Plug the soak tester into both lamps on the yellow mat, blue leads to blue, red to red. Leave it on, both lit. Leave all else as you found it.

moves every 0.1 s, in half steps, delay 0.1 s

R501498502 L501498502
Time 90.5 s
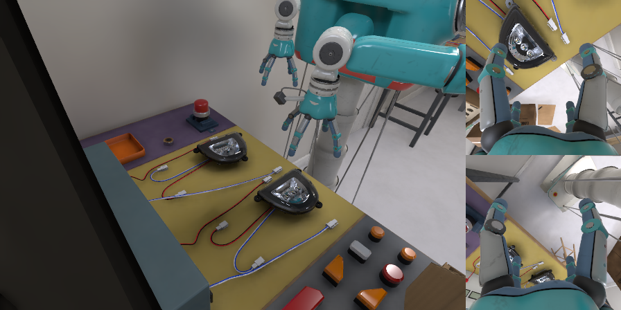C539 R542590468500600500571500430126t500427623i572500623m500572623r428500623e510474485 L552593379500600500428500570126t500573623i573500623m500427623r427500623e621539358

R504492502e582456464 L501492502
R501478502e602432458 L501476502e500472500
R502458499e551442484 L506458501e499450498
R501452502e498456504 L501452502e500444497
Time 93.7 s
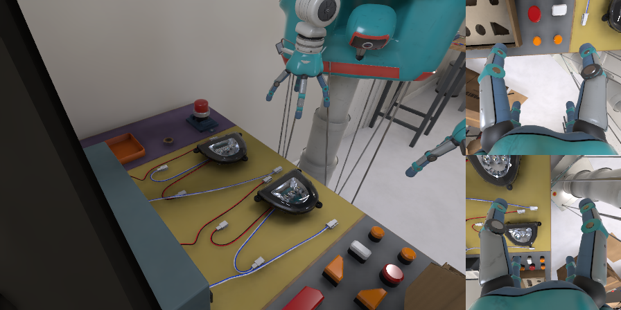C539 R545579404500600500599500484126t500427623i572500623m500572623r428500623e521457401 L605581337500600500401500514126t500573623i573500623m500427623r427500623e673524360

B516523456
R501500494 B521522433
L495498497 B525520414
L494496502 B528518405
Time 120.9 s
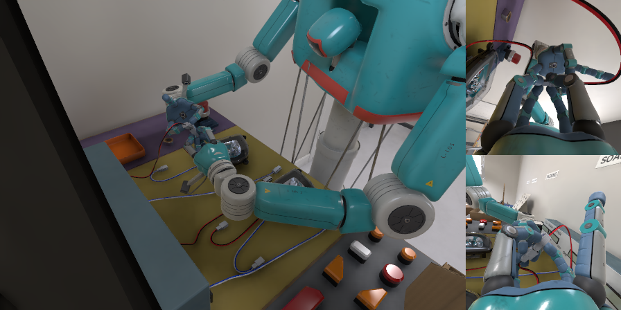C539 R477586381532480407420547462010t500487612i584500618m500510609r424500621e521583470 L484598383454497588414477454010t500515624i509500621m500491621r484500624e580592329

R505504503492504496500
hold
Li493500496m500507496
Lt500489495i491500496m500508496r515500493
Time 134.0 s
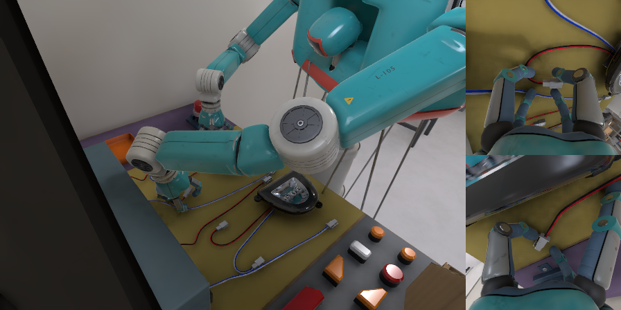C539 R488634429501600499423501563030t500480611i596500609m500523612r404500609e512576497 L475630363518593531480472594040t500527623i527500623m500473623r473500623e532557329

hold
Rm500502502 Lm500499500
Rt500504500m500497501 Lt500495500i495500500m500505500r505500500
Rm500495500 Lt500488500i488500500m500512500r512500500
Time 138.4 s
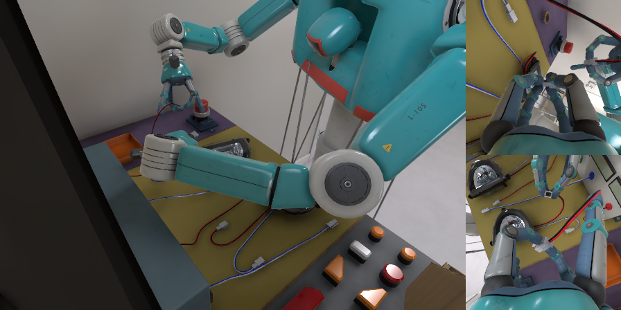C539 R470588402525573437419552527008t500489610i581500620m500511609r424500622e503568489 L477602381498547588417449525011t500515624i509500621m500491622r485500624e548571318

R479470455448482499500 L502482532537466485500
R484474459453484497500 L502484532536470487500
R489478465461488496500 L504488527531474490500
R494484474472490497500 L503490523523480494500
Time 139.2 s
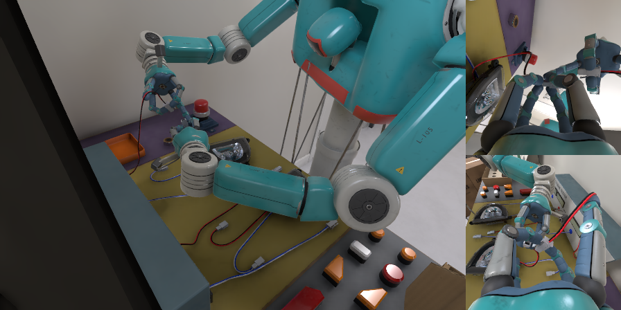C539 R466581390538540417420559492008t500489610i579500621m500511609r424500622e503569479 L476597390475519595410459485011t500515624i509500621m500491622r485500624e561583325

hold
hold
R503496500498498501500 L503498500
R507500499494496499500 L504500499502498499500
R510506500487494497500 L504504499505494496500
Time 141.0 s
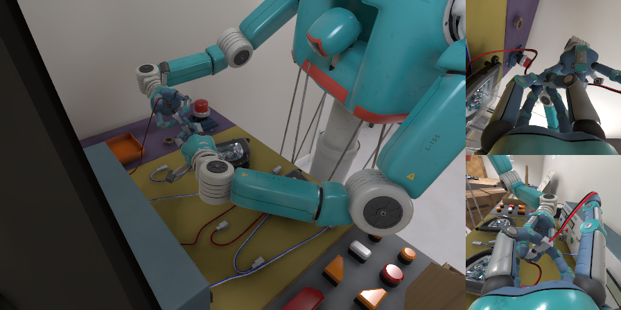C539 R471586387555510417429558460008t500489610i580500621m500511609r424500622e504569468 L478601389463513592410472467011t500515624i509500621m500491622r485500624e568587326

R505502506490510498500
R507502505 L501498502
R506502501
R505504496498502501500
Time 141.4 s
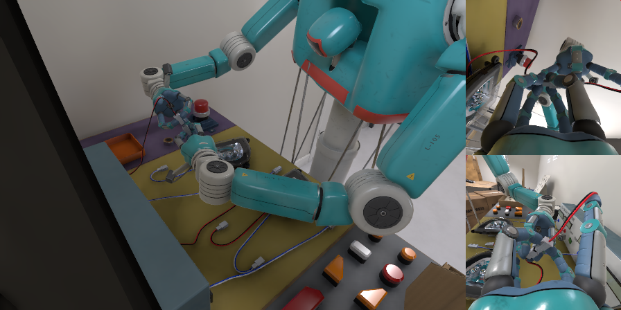C539 R472587388552506415428557461008t500489610i580500621m500511609r424500622e507572469 L478601389463513592410472467010t500515624i509500621m500491622r485500624e568587327

R507506497
R507504499
R506504501
hold
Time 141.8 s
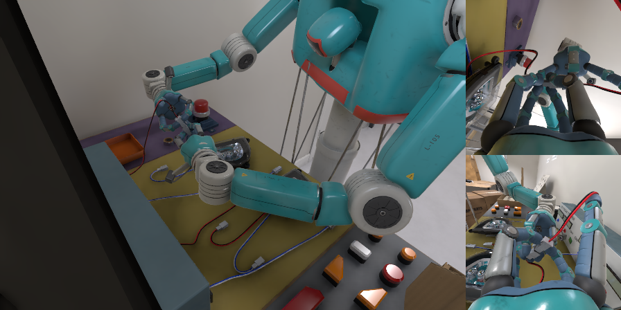C539 R473588387551506414427557461008t500489610i580500620m500511609r424500622e508573469 L478601389463513592410472467010t500515624i509500621m500491622r485500624e568587327

hold
hold
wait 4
R504500502t500513490i502500499m500481485
R507504502t500514489m500481484
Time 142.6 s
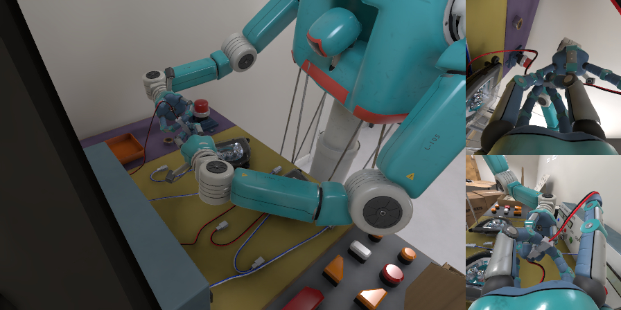C539 R473589387551506414427557461008t500489610i581500620m500511609r424500622e508573469 L478601389463513592410472467010t500515624i509500621m500491622r485500624e568587327

R507506502
R508506501i503500498
R508508501
R508508501
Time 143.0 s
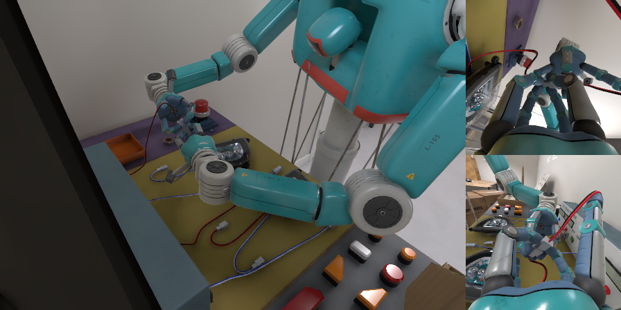C539 R474591388551506414427557461008t500489610i582500619m500511609r424500622e509574470 L478601389463513592410472467010t500515624i509500621m500491622r485500624e568587327

Lt500489495i492500496m500509495r515500493
Lt500488494i491500495m500510494r516500492
Lt500487493i489500494m500512493r518500490
Lr519500490
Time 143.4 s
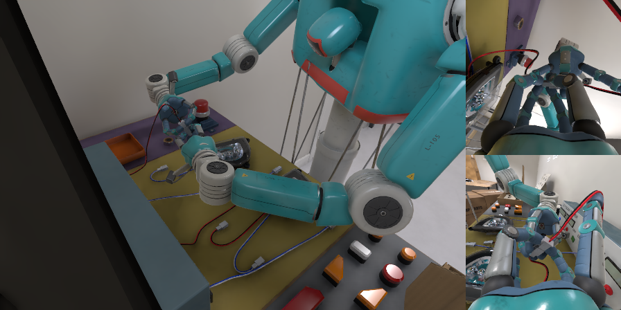C539 R474591388551506414427556461008t500489610i582500619m500510609r424500622e509574470 L478602389463513592410472468010t500514624i509500621m500491622r485500624e569587327

Li489500494
R503498500
R500494500
R497490500
R498490501
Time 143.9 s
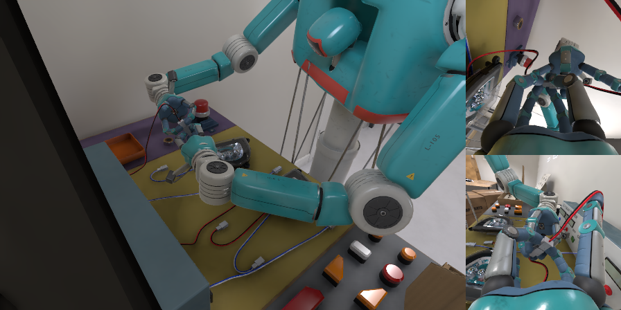C539 R474591387551506414427557461008t500489610i582500619m500510609r424500622e509573470 L478601389463513592410472467010t500514624i508500621m500491622r485500624e568587327

R500492500 Lt500489494i491500495m500510494r516500491
L503498500t500490495i494500497m500507496r514500493
hold
hold
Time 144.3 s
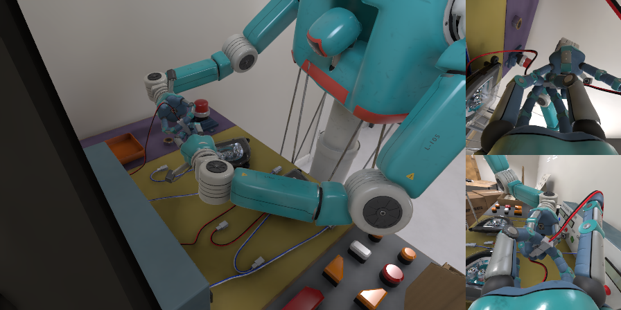C539 R474590387551506414427557461008t500489610i582500619m500510609r424500622e509573470 L478601389463513592410472467010t500514624i508500621m500491622r485500624e568587327

R503500500
R506504501t500513490i503500498m500481486
Rt500508493i506500496m500488491r495500497
R504500502t500496498i507500495m500501498r486500492
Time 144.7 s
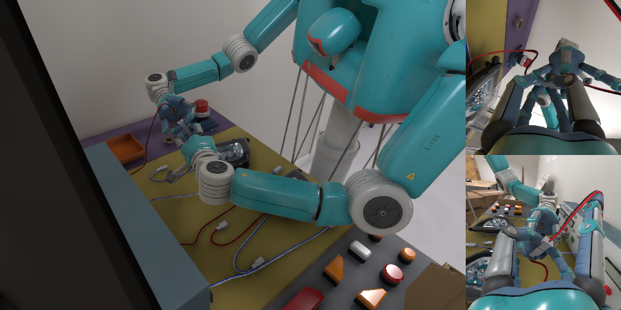C539 R474591387551506414427557461008t500489610i583500619m500511609r423500622e509574470 L478601389463513592410472467010t500514624i509500621m500491622r485500624e568587326

Rt500488502i510500492m500511502r485500491
Rt500488502i509500493m500513502r487500491
Rt500490502i510500492m500514503r492500494
Rt500496500i509500492m500506501r494500495
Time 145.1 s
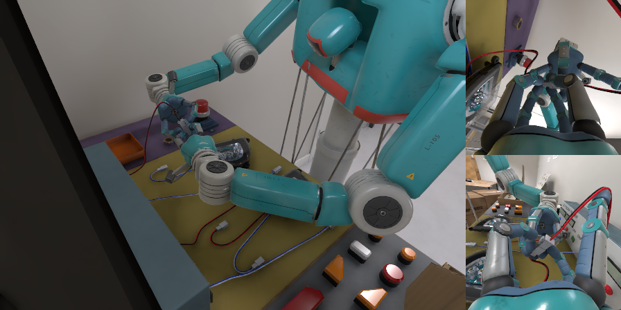C539 R474591388551506414427557461032t500477612i589500614m500522611r408500612e509574470 L478601389463513592410472467010t500514624i509500621m500491622r485500624e568587327

Rt500500499i509500492
R500496503i508500492m500499500r498500498
R488490520t500501500i509500491
R476482543i510500490e490492516
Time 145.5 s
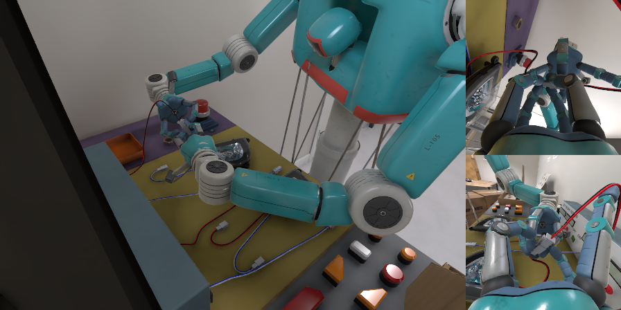C539 R473591389551506414428557461034t500477611i593500612m500524611r405500610e508573471 L478601389463513592410472467010t500514624i509500621m500491622r485500624e568587326

R472474574i510500489r498500498e492498538 Li492500496m500508495r515500493
R479472594503500500500i510500489e501508561 L501502504496500498500t500491496i493500496m500508495r514500493
R496474591514506501500i511500488 L496510511485500494500t500490495i492500495m500509494r515500492
R517478569528512503500i516500483 L490518516472498491500i491500495m500509494r516500491
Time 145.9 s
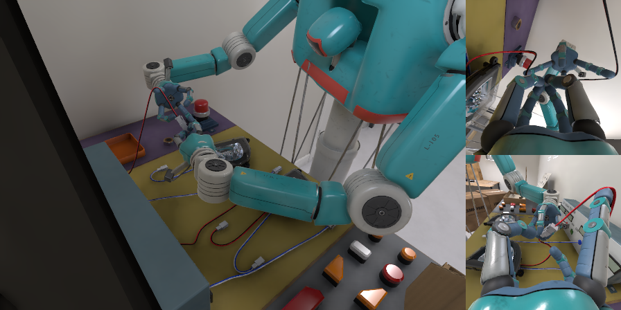C539 R469588406550512414427560466033t500477611i585500617m500523611r406500610e509575482 L476601390463517591409472468005t500511623i506500620m500494620r487500623e567586326

R530480550538516505500i520500479 L488520517467498491500
R536478538540518508500i522500477 L487520516467500491500m500509495
R536480532540520508500i522500476 L484520515467502491500r515500492
R537480527539522510500i521500477 L483520514464502491500
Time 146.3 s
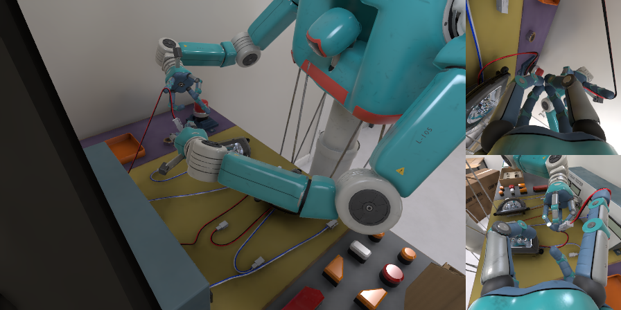C539 R475589414539543418425566499033t500477611i589500615m500523611r406500610e515578499 L472606394465540585408470476005t500511623i508500621m500493621r488500623e559581323

R537480524537524511500i518500479 L484522513460502492500
R540482521537526511500i515500482e516496541 L483524511457504491500
R541482518536526509500i514500482e510496531 L484528513457504491500e450468520
R541484518536524509500i514500482e502492524 L484532513455502493500
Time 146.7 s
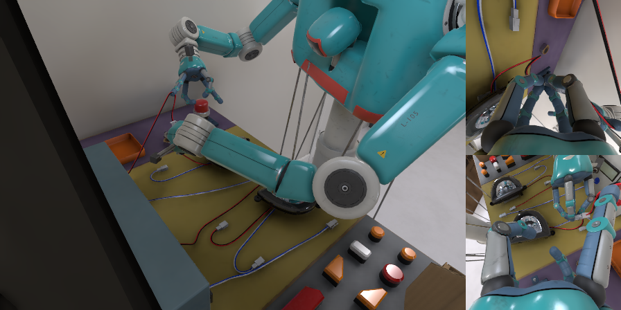C539 R482589419524570433427559536033t500477611i593500611m500523611r405500610e516576507 L468610397470564571406469487006t500512623i508500621m500493621r489500622e548574325

R542484517537522511500i513500482e491486515 L486536514453500497500i491500495r513500494
R543482514539520510500i513500483e483484501 L486538514453498499500
R541494513543516509500i503500496e470476491 L486534521456496503500t500490495m500508496
R535498508546512506500i495500505e449458485 L488534520460496504500r513500493
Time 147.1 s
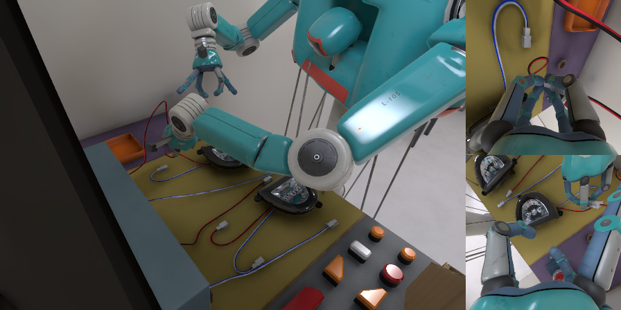C539 R491588423512589457432539562033t500477611i603500601m500523611r405500610e511572506 L465619399469584545406467497005t500512623i507500621m500493621r489500623e540568333

R528498509545508505500i493500507e439442485 L491536518465496505500t500491495i492500495r512500493
R522498508538506505500e442438483 L493534513475498505500m500507497r512500494
R518498509528504503500i499500501e456448484 L498528510487498503500t500492496i493500496r511500495
R513496507523502502500e466456484 L499524506m500506497
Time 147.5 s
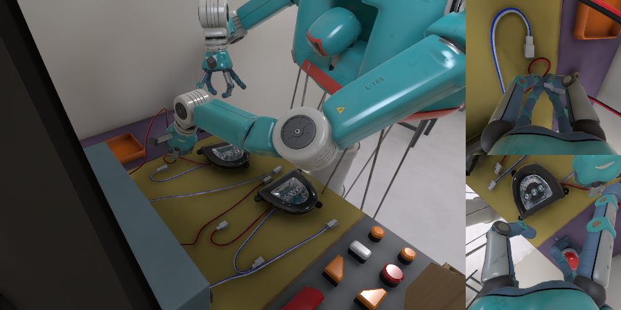C539 R495589425507598484435517574033t500477611i594500611m500523611r405500610e499559503 L463627402466590528407464502005t500512623i508500621m500493621r489500623e537566342

R508496504516500500500e474466487 L501518504i494500496
R504496502510500500500i503500497e484478493 L501512502i494500497r510500495
Li495500497m500505498
L500500500t500493496r509500495
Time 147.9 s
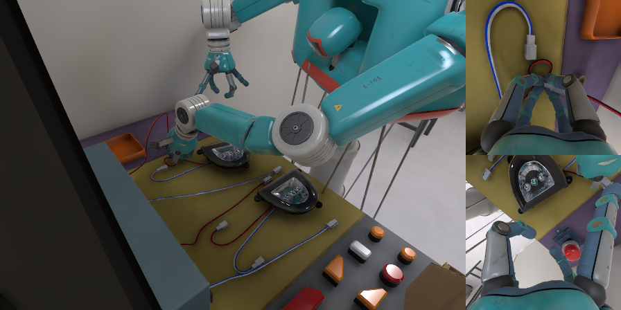C539 R496589426507599492435510576033t500477611i594500610m500523611r405500610e495554501 L463630403466590528407464502006t500512623i508500621m500493621r489500623e537567344

Ri503500497 Lm500504498
Lt500493497i496500498r509500496
hold
Li494500497m500505498r510500495
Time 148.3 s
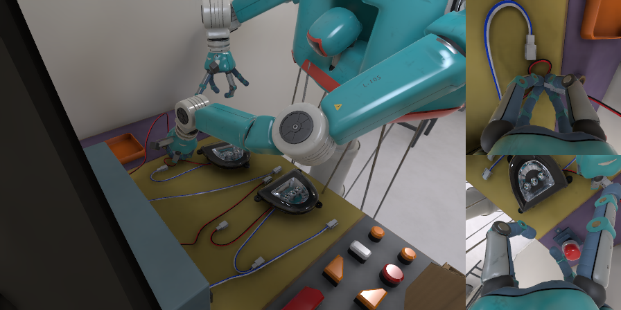C539 R496589426507599492435510576033t500477611i594500610m500523611r405500610e495554501 L463630403466590528407464502006t500512624i508500621m500493621r489500623e537567344

Lt500492496
R496500501499502496500 Lt500495497i498500498m500502499r507500496
R487504500495506491500e498490510 Lt500504498i507500500m500492501r497500498
R466510499490508482500e494480518 Lt500512499i516500501m500483502r488500499
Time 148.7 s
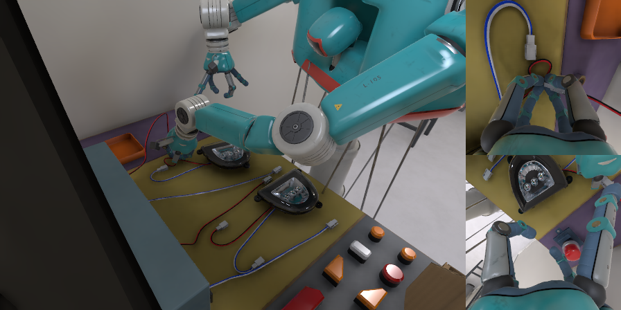C539 R495589426510599491437514577033t500477611i594500610m500523611r405500610e495554502 L463630403466590528407464502007t500513623i508500621m500493620r488500623e537567344

R441518497490512475500 Lt500513500i518500502m500481503r486500500
R428522494494506479500 Lt500512500i519500503m500485502r486500501
R429524496499496493500 Lt500505500i515500502m500493501r489500501
R434524495505488506500 L506478498t500501500i508500501m500494501r496500500
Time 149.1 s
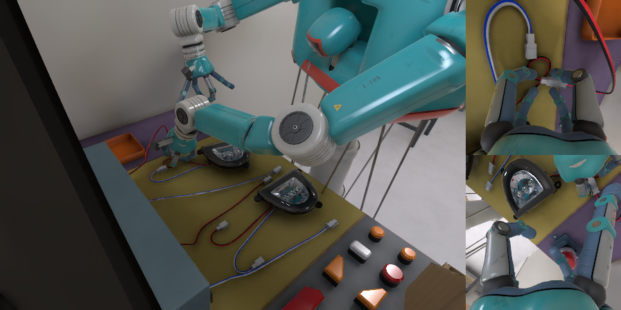C539 R481594425523596486442525578033t500477611i594500610m500523611r405500610e493551500 L463630402466590528407464502035t500527623i526500623m500478622r474500623e537567344

R437526495510480515500 L512454496i503500501m500494502r500500501
R438526496514474520500 L534434488497508500500i498500500m500497500r502500500
R439526498513472523500 L562424478495516497500i497500500m500499500r502500500
R439526498510470522500 L589434479489530493500i497500500m500501500
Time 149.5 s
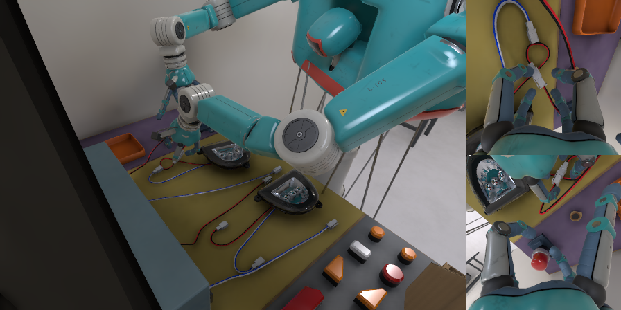C539 R466601424512599497427511568033t500477611i594500610m500523611r405500610e490548492 L470618400468591528407465508040t500526623i528500623m500473623r473500623e538566333

R439526498508472519500 L602454489484544493500m500501500
R443526500503476513500 L608474503481550492500
R452522501499480508500 L612484514478552492500
R467518501498486507500 L614490523477552490500
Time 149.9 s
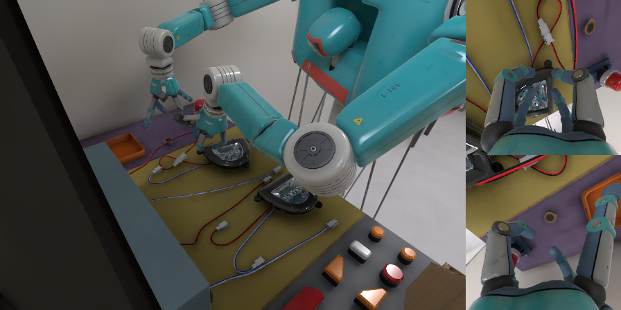C539 R454607424502600501415501553033t500477611i594500610m500523611r405500610e489546486 L493612399482596524414473544039t500526623i526500623m500474623r474500623e539564325

R477512500498490504500 L615494528474550490500
R488506502 L618498531475550492500
R497500500498498501500 L616502529475550492500e491502536
L604506524478546492500e495504538
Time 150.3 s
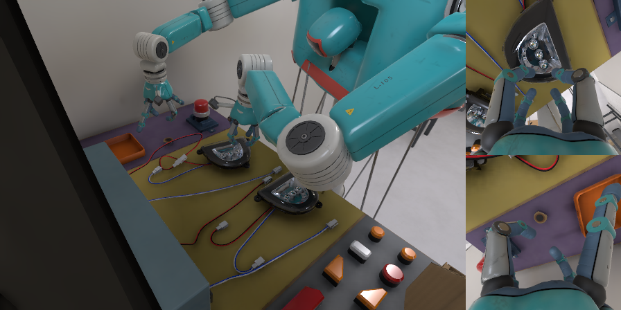C539 R450609424500600501413500549033t500477611i594500610m500523611r405500610e489546485 L518612405495599510436489576039t500526623i526500623m500474623r474500623e536563330

R503496500 L588506516482540494500e495504532
L564504509488532494500
L542502504492522496500
L523500502496512498500
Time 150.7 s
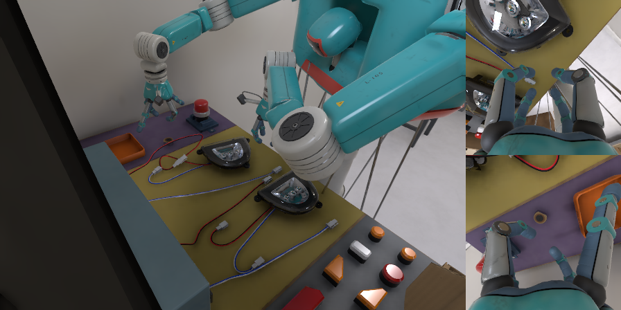C539 R450609424500600500413500549033t500477611i594500610m500523611r405500610e489546485 L532613407499600500456500590039t500526623i526500623m500474623r474500623e535564335

hold
hold
hold
Rt500499501i502500499m500501501
Rt500492507i498500502m500508507r503500502
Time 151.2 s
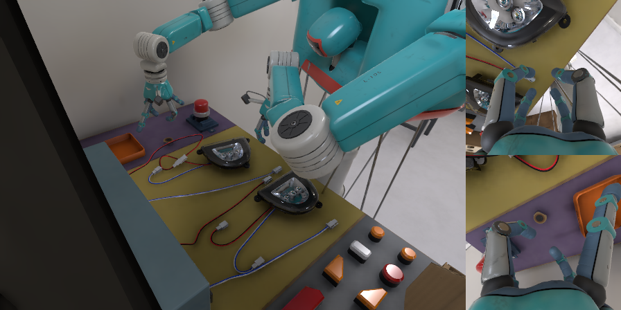C539 R450609424500600500413500549034t500477611i595500610m500523611r405500610e489546485 L533613407500600500458500591039t500526623i526500623m500474623r474500623e535564335

Rt500479512i489500507m500525513r511500507
Rt500465512i482500512m500539512r518500511
Rt500460505i481500510m500537505r517500509
Ri487500507m500528499r511500505
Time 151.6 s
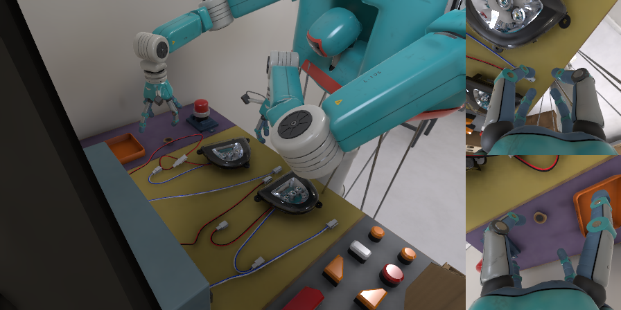C539 R450609424500600500413500549102t500443626i580500620m500558626r424500623e489546485 L533613407500600500458500591039t500526623i526500623m500474623r474500623e535564335

Rt500484497r504500500
Rr499500498
hold
Li501500500m500499500r499500501
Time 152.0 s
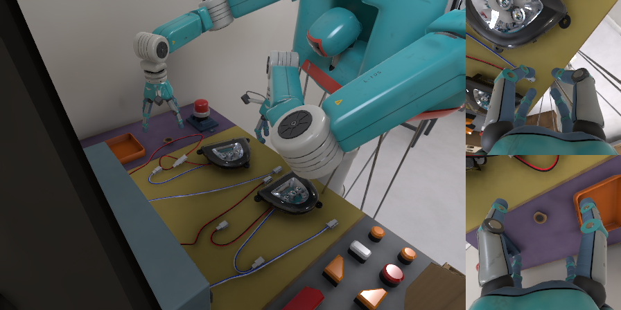C539 R450609424500600500413500549126t500427623i573500623m500573623r429500624e489546485 L533613407500600500458500591039t500526623i526500623m500474623r474500623e535564335

Lt500509503i512500502m500491502r489500502
Lt500522504i531500503m500475504r469500503
Lt500536502i553500495m500462501r448500495
Lt500535499i558500484m500462498r442500484
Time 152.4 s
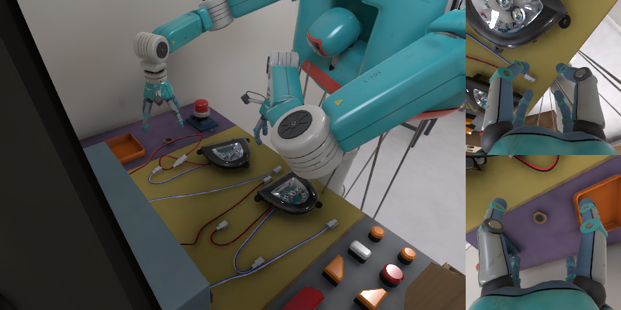C539 R450609424500600500413500549126t500427623i573500623m500573623r427500623e489546485 L533613407500600500458500591081t500547627i554500627m500453627r447500627e535564335

Lt500527496r458500482
hold
Lm500496498r491500493
Li504500497
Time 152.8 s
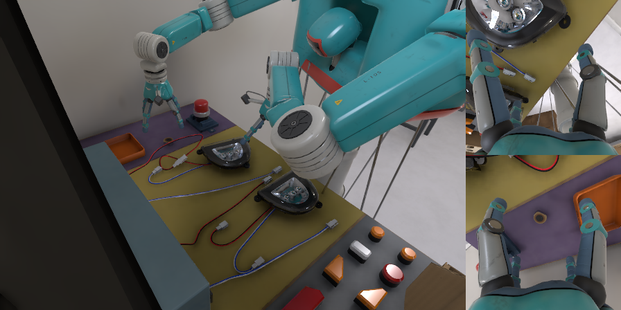C539 R450609424500600500413500549126t500427623i573500623m500573623r427500623e489546485 L533613407500600500458500591126t500573623i594500611m500428624r406500610e535564335

Rt500507501i494500500m500494500r507500500 Lt500494500m500505500
R503500500t500514501i488500500m500488500r513500500 L503500500t500487500m500511500
Rm500489499r512500500 Lm500511500
Rt500509499i490500499m500490499r511500499 L501500502t500490499m500510499
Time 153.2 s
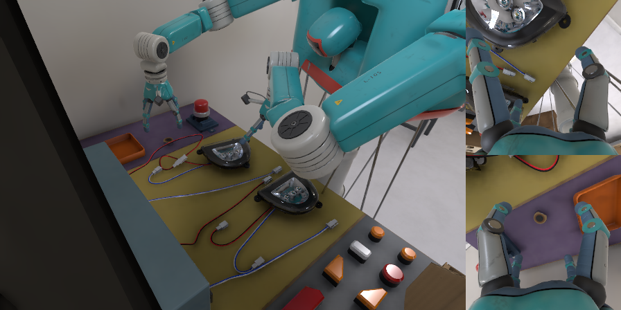C539 R450609424500600500413500549110t500439624i562500624m500562624r439500623e489547485 L533614407500600500458500591111t500562624i595500610m500438624r404500608e535564335

R500498500t500505500i490500500m500489500r512500500 Lt500493499m500510499
Rt500504500i489500500m500488500r512500500 Lt500494500m500511500
Rt500505500i489500500m500488500r513500500 Lt500495500m500512500
Rt500506500i489500500m500488500r512500500 Lt500494500m500512499
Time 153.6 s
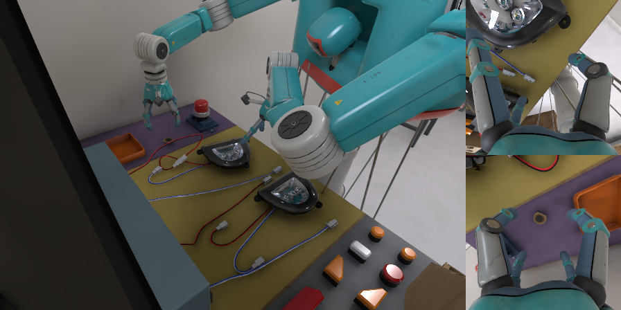C539 R450609424500600500413500549091t500445623i551500623m500549623r452500623e489547485 L533614407500600500458500591091t500554623i595500610m500450623r404500608e535564336

Rt500508500i489500500m500488500r512500500 Lt500493500m500512496 B500500508
Rt500508500i488500500m500488500r512500500 Lt500492500m500512492 B500500524
Rt500509500i488500500m500488500r512500500 Lt500492500m500513489 B500500542
R503496497t500509500i488500500m500488500r512500500 L503498497t500492498m500511492 B500501552
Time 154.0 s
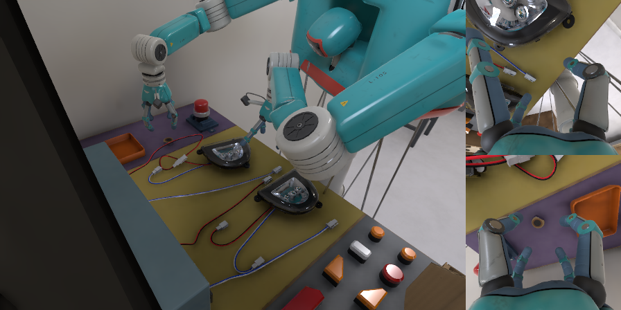C539 R450609416500600500410500544068t500455623i538500624m500536623r466500623e484547479 L534614405500600499452500588066t500545623i595500610m500466616r404500608e540564333

Rt500511500i488500500m500490500r505500500 Lt500491494m500511495 B500503552
Rt500512500i494500500m500495500r505500500 Lt500490491m500509498 B500505544
Rt500512500i495500500m500496500 Lt500488490m500506499 B500506527
Rt500503499i494500498m500494499r506500499 Lt500490494m500504500
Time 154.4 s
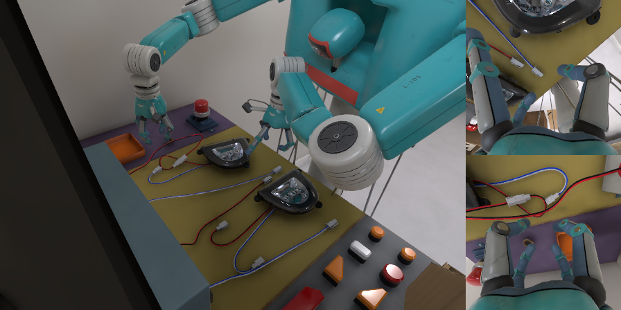C539 R450609399500600500405500532046t500468624i528500624m500527623r473500623e477547467 L535614399500600500442500581043t500533614i595500610m500477611r404500608e551564329

Rt500510496i481500493m500482493r518500493 Lt500492497 B500509502
R504496505t500503499i497500499m500498499r502500499 Lt500494499 B499509502
Rt500510497i491500496m500491496r509500496 Lt500495499 B499509504
Rt500498502i509500503m500509503r491500503 L501498502t500506501m500502499 B499509507
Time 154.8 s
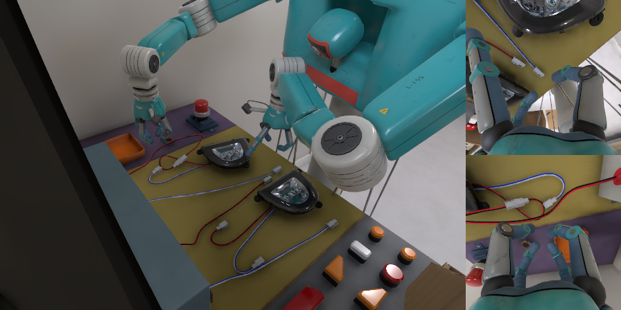C539 R450609399500600500405499531030t500475621i518500620m500518620r482500620e476547466 L535614398500600500441500580032t500524611i595500610m500479611r404500608e551564329

Rt500499502 Lt500498500i502500498m500501500 B498510508
Rr492500503 Lm500500499 B498510509
Lm500499500 B498510512
B498511513
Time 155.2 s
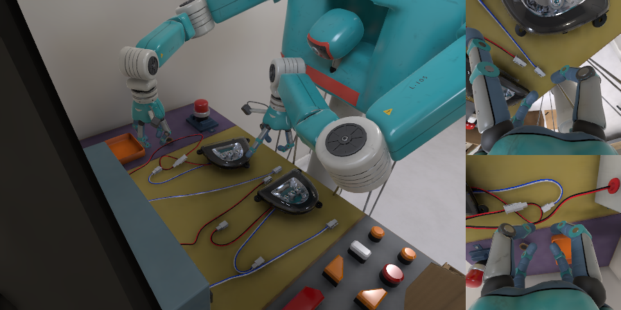C539 R450609395500600500404500529038t500474623i525500623m500525623r475500623e474547464 L535614398500600500439500579030t500522611i595500610m500479611r404500608e553564328

B498511515
B498512515
B497513515
B497513516
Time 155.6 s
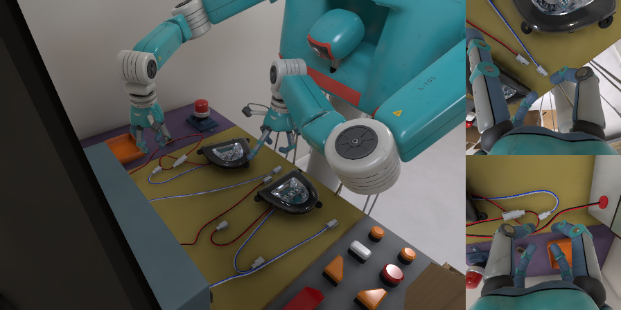C539 R451609390500600500403500525038t500474623i525500623m500525623r475500623e472547459 L535614396500600500435500576030t500522611i595500610m500479611r404500608e556564327

B498514519
B498515518
B497515516
B497516518
